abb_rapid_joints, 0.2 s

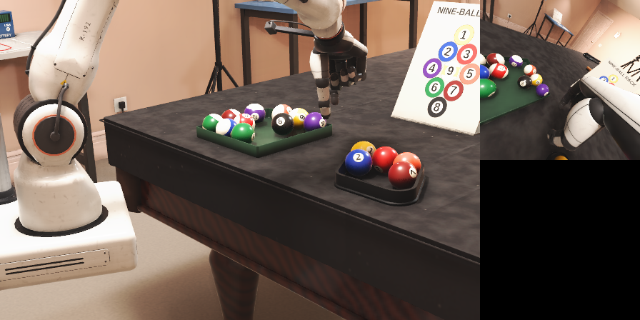R joints -7 20 96 34 51 -91, 674 208 121, 5 8 -100, 57 82 10, 39, tips 22 24 177, 22 108 178, 9 61 105, -14 58 93, -31 55 84. Torso joints 405. Camera 96 -1301 534, 22 92 -32, 97 -25 -5
MoveAbsJ [-6.9,20.2,95.8,34.2,50.6,-91.3], vmax, fine, tool0;
g_MoveTo 39.3;
Set_thumb [21.7,24.3,176.9];
Set_index [21.6,108.3,177.9];
Set_middle [9.3,61.5,104.8];
Set_ring [-14.2,58.0,92.6];
Set_little [-30.6,55.0,84.1];
Set_torso [405.3];

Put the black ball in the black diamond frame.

MoveAbsJ [-11.6,20.4,95.8,34.9,50.5,-91.0], vmax, fine, tool0;
g_MoveTo 39.6;
Set_thumb [20.7,23.6,176.9];
Set_index [21.7,108.4,177.8];
Set_middle [9.3,61.5,105.0];
Set_ring [-14.2,57.1,93.6];
Set_little [-30.2,55.1,84.2];
